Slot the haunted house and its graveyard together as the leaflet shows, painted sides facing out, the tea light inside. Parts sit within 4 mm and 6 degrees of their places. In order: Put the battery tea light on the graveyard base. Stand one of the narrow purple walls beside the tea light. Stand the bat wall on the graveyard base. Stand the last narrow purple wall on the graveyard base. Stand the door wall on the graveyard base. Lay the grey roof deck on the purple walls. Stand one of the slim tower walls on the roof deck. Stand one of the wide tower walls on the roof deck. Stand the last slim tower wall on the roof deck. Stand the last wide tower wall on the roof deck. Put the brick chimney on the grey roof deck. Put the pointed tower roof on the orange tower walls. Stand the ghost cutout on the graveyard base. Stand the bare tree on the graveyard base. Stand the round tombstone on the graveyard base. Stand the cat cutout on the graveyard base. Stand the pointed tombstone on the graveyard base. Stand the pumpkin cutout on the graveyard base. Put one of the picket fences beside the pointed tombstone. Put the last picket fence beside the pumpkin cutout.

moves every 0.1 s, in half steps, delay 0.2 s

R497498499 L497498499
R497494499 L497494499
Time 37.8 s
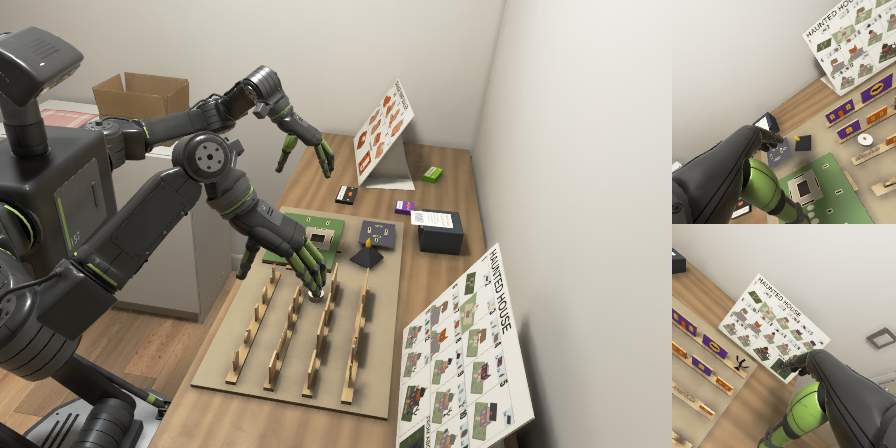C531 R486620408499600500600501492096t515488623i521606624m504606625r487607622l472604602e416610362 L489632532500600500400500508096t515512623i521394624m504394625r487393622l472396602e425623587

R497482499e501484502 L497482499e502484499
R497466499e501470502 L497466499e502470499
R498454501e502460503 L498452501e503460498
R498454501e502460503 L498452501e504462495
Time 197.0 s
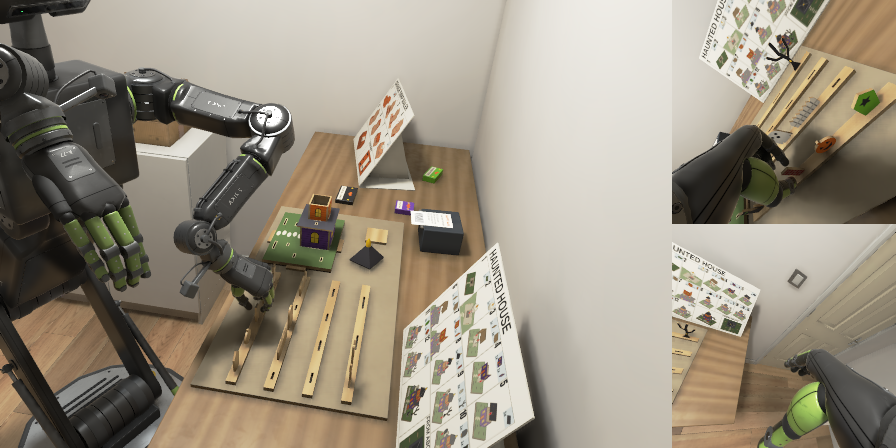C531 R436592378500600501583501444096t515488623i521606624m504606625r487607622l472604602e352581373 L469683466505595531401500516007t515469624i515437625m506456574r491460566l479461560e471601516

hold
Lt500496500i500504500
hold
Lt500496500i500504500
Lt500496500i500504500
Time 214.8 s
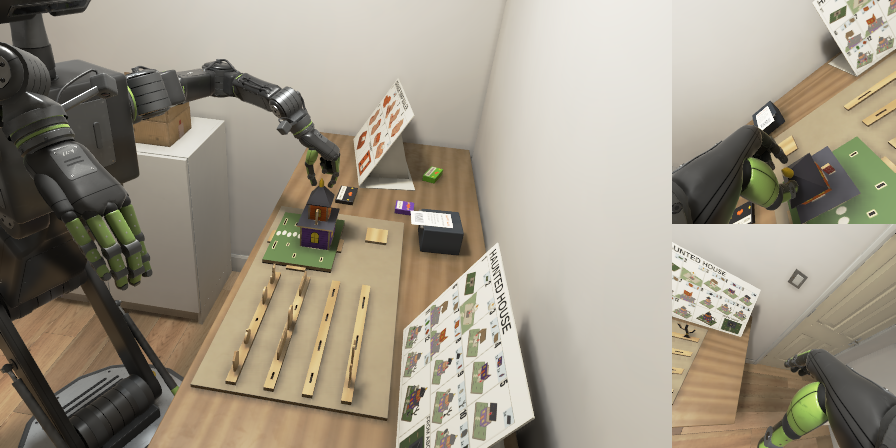C531 R436592378500600500583501444096t515488623i521606624m504606625r487607622l472604602e352582373 L501649554501600498401501514012t515472624i515434625m507456573r490460566l479460559e423605614

L491462457497500499500t501495499i501504499m500500501r501500500e527494491
L488468428t502485495i502514495m500500498r500500498l500500499e546486484
L486480410497500502500t501497499i501504499m499500500r500500499l500501500
L483490401495500503500t501489496i502511496m500500497r500500498l500500498
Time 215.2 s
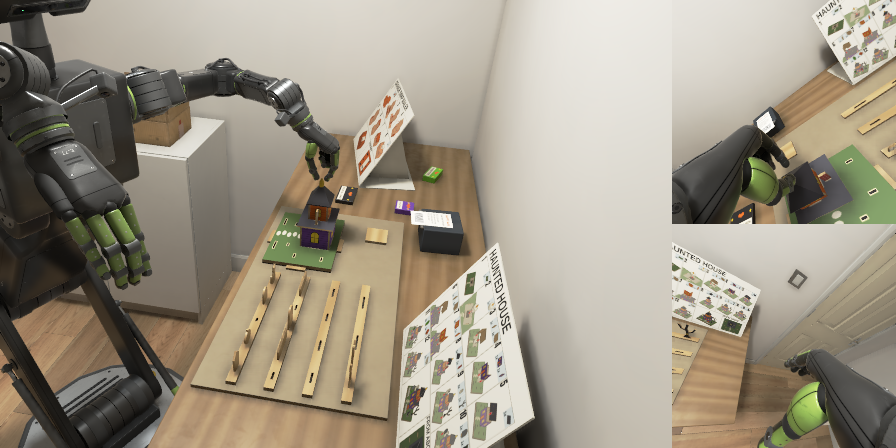C531 R436591379500600500583501444096t515488623i521606624m504606625r487607622l472604602e353582373 L499643545501600496401502514000t516463622i516443623m507456574r490460566l479461559e429604612

L482494395494500501500t499510503i498490503m500500502r500500502l500500501
L483494396496500500500
L482494395496502500500l500500502
L481496397494502501500
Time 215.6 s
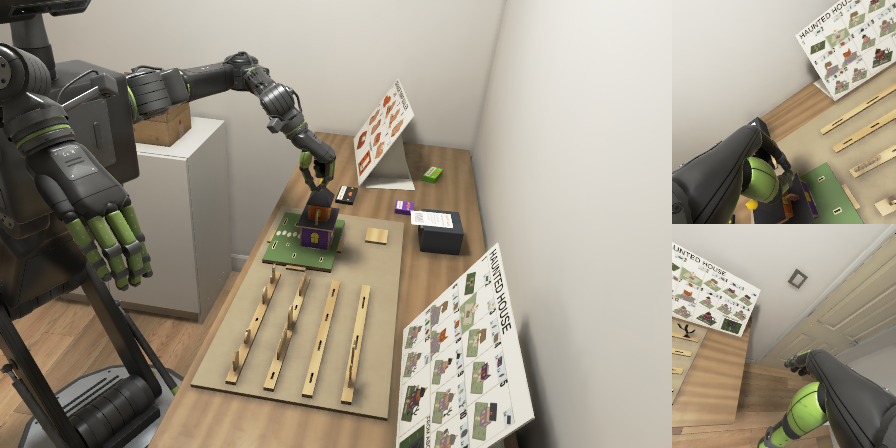C531 R436592378499600500583501444096t515488623i521606624m504606625r487607622l472604602e353582373 L496641520500600493401501514003t515466624i516439625m507456574r490460566l479461559e445595603

L483498396494500501500e570454421
L483502396494500501500t500501500
L484506398493500500500
L483516401
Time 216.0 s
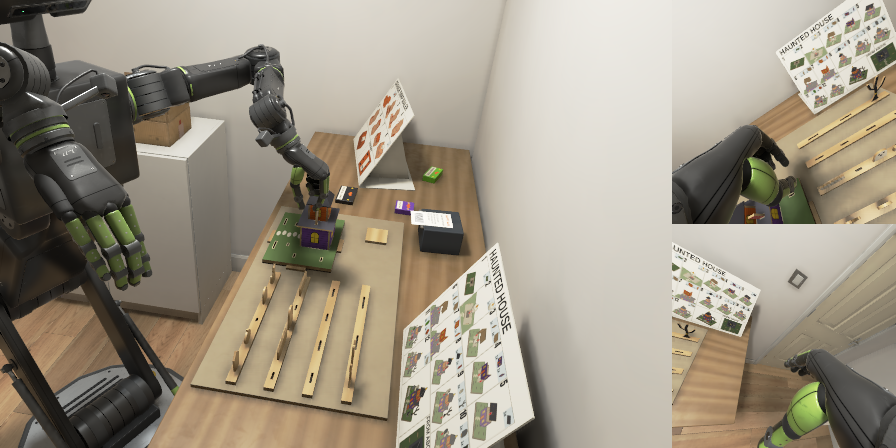C531 R436592378499600500583501444096t515488623i521606624m504606625r487607622l472604602e352582373 L493642500499599489401500515006t515469624i515438625m507456574r490460566l478461560e460585586

L482526404496502500500
L484538407494502501500
L487550415494500501500e532508409
L487564427494500501500
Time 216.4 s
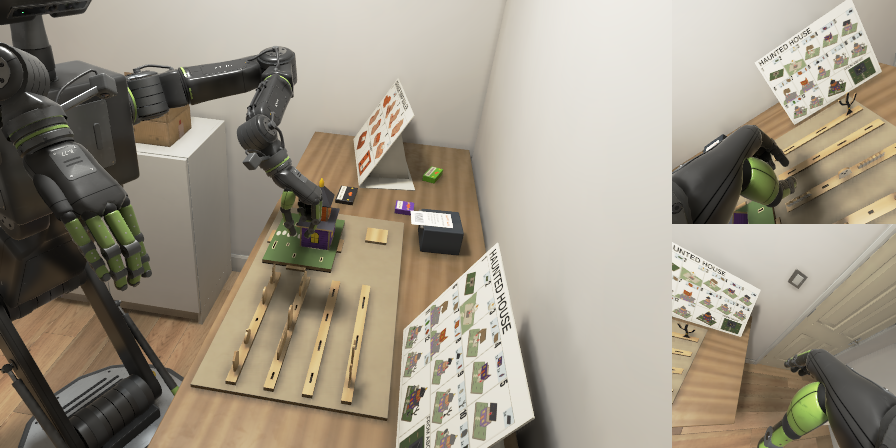C531 R436592378500600500583501444096t515488623i521606624m504606625r487607622l472604602e352582373 L489648479498599486401500515007t515469624i515438625m507456574r490460566l478461560e470584565

L490578443493500500500
L492584463493500500500
Re503498501 L494580478e507544465
L497570490496500500500e505536476
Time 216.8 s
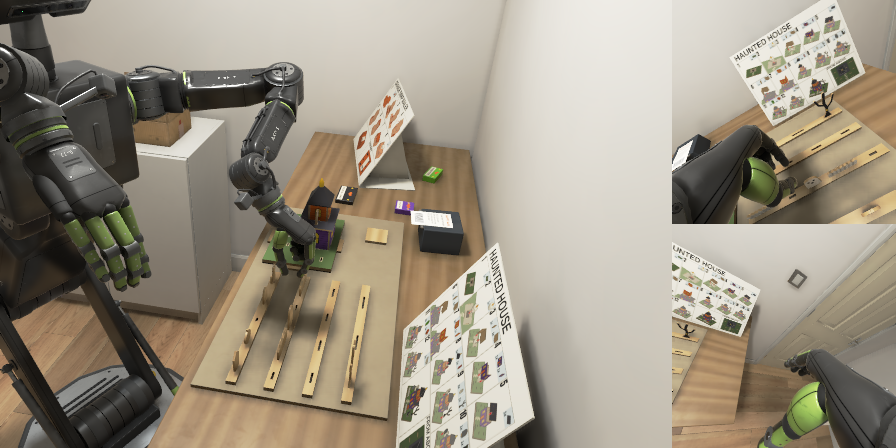C531 R436592378500600501583501444096t515488623i521606624m504606625r487607622l472604602e352582373 L487664465497598482401500515007t515469624i515438625m507456574r490460566l479461560e475591550

L499560498
L498546501
L498532501
L498520501
